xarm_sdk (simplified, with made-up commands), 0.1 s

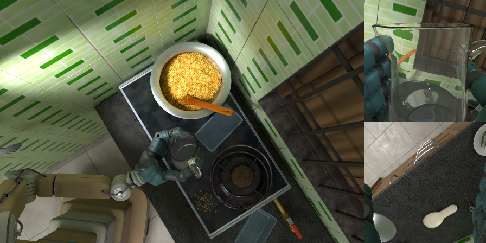R 662 -241 270, 0 0 -100, 0 100 0, 156, tips 0 -96 181, 43 93 184, 14 93 184, -14 93 184, -43 93 184. L 442 498 217, 79 60 13, 56 -79 26, 93, tips 0 63 180, 43 -56 183, 14 -56 183, -14 -56 183, -43 -56 183. Camera 445 479 1369, -2 10 -100, 99 12 -1
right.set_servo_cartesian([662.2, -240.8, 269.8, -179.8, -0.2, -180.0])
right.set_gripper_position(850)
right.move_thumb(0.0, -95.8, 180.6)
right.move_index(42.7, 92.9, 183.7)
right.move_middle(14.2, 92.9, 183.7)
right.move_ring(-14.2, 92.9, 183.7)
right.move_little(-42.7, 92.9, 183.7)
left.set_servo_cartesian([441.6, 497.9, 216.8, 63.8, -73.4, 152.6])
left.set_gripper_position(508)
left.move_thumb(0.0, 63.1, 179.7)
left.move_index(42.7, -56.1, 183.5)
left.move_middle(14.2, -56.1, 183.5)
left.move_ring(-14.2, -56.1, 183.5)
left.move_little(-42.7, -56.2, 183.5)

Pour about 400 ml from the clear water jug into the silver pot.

right.set_servo_cartesian([661.9, -241.3, 269.8, -179.8, -0.2, -180.0])
left.set_servo_cartesian([449.9, 517.3, 238.3, 71.0, -66.6, 145.8])
left.set_gripper_position(428)
left.move_thumb(0.0, 38.7, 178.6)
left.move_index(42.7, -43.7, 182.5)
left.move_middle(14.2, -44.0, 182.6)
left.move_ring(-14.2, -43.5, 182.6)
left.move_little(-42.7, -43.7, 182.5)
